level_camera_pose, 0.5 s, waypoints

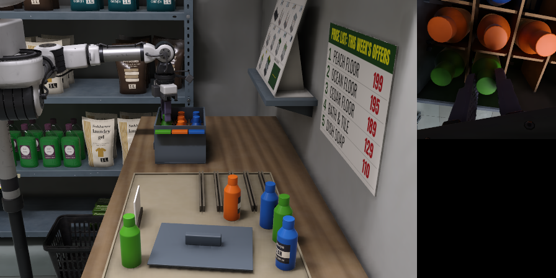R -143 465 1496, 0 100 0, 40 0 -91, 23. Base. Camera 587, 0 34 94, 100 -1 0
R464616624500600500540500409023 B500500500

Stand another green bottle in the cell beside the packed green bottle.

R464618624500600500540500409034
